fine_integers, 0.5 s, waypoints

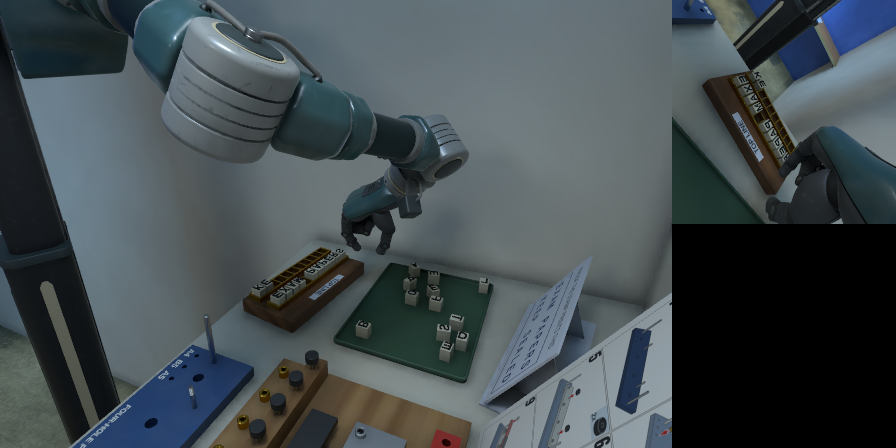R 375 -331 95, 24 18 -95, -61 79 0, 14, tips 15 26 124, 15 68 125, 6 43 74, -10 40 66, -21 39 59. Base. Camera -39 -849 439, 51 76 -41, 82 -56 -2
37505,-33129,9465,-9180,26966,1419,1425,1518,2610,12435,1474,6769,12540,622,4301,7375,-963,4000,6603,-2150,3933,5941,0,0,0

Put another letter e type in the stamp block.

48896,-38275,6128,-10937,25703,1858,1405,1561,2637,12434,1456,6723,12533,626,4270,7354,-968,3998,6617,-2132,3943,5939,6,13,1
